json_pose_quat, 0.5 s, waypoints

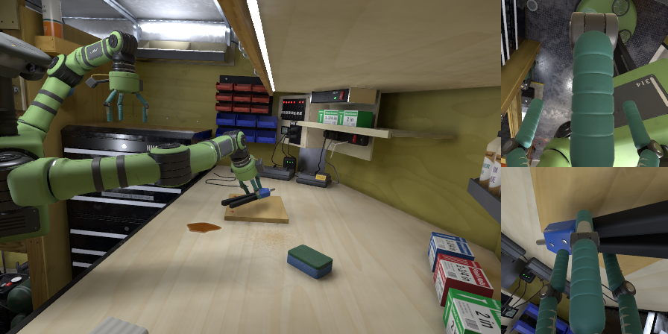R 733 -156 84, 55 13 -83, -81 -18 -56, 44. L 342 30 313, 0 0 -100, 0 -100 0, 102. Camera 120 -904 367, 60 77 -20, 79 -60 6
{"right": {"position": [0.733, -0.156, 0.084], "rotation": [0.233, -0.747, 0.596, -0.182], "gripper": 0.044}, "left": {"position": [0.342, 0.030, 0.313], "rotation": [0.000, -1.000, 0.000, 0.000], "gripper": 0.102}}

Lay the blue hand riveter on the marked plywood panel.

{"right": {"position": [0.767, -0.123, 0.061], "rotation": [0.235, -0.747, 0.593, -0.185], "gripper": 0.005}, "left": {"position": [0.341, 0.030, 0.314], "rotation": [0.000, -1.000, -0.001, 0.000]}}
